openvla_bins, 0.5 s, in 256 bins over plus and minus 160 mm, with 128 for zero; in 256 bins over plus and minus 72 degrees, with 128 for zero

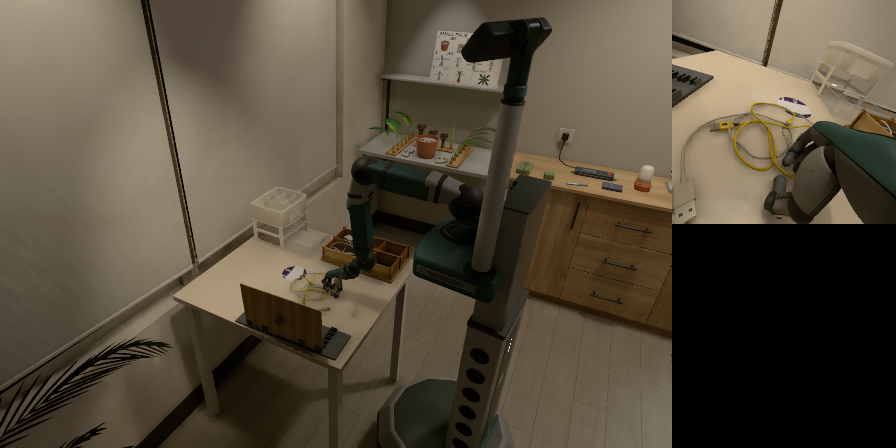R -27 280 1809, -27 92 29, -62 -39 68, 8, tips 18 29 105, 18 61 106, 6 43 73. Base. Camera 1151, 0 -86 -51

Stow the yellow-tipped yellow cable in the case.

128 128 128 128 128 128 22 128 128 129 127 136 131 128 128 129 128 128 128
